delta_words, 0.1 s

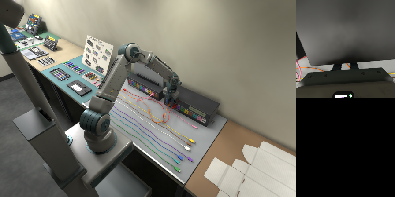R 155 827 896, -1 100 0, 75 1 -66, 22. Base. Camera 890, 0 66 75, 100 1 0

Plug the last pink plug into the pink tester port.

R right 5 up 22 near 13 cw 8 close 5
